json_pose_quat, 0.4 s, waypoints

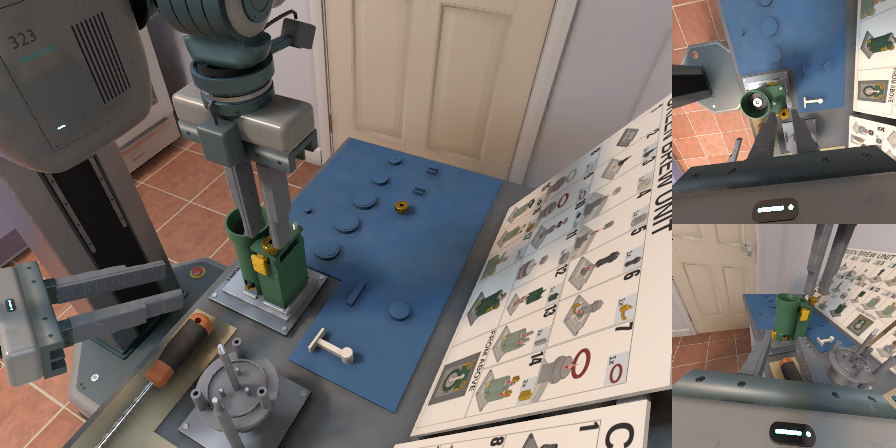R 435 -191 99, 39 86 -34, 91 -42 0, 46. L 539 -104 165, 0 0 -100, 100 0 0, 27. Camera 808 -386 538, -38 61 -70, 87 49 -4
{"right": {"position": [0.435, -0.191, 0.099], "rotation": [0.311, -0.688, -0.442, -0.484], "gripper": 0.046}, "left": {"position": [0.539, -0.104, 0.165], "rotation": [0.000, -0.709, -0.705, -0.003], "gripper": 0.027}}

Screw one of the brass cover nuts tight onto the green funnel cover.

{"right": {"rotation": [0.310, -0.688, -0.442, -0.484]}, "left": {"position": [0.539, -0.103, 0.166], "rotation": [0.000, -0.277, -0.961, 0.000]}}
